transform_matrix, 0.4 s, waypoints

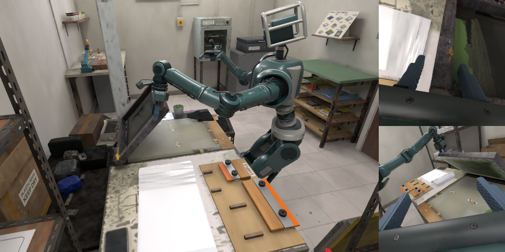R 467 -229 375, 7 100 -7, 100 -8 -5, 110. L 531 494 268, 20 11 -97, 51 -86 0, 56. Base. Camera 88 1324 701, 28 -84 -47, -95 -31 -2
right matrix: 0.054 0.996 0.072 0.467 0.065 -0.075 0.995 -0.229 0.996 -0.049 -0.069 0.375; gripper: 0.110
left matrix: 0.834 0.514 0.199 0.531 0.501 -0.858 0.114 0.494 0.229 0.005 -0.973 0.268; gripper: 0.056
base: 0.000 0.000 0.000

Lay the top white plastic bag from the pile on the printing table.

right matrix: 0.054 0.996 0.072 0.467 0.066 -0.075 0.995 -0.229 0.996 -0.049 -0.069 0.375
left matrix: 0.834 0.514 0.200 0.525 0.501 -0.858 0.114 0.493 0.230 0.005 -0.973 0.294
